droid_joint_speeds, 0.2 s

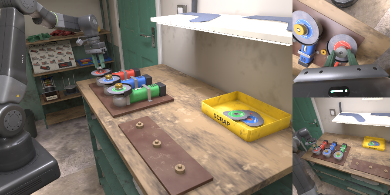R joints -26 36 68 -8 78 15, 593 158 131, 3 -13 -99, -23 96 -14, 36. Torso joints 360. Base. Camera -54 -884 474, 62 67 -42, 71 -70 -7

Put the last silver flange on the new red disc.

[0.07, 0.01, -0.03, 0.14, -0.01, -0.10, 1.00, 0.000, 0.000, 0.000, 0.00]
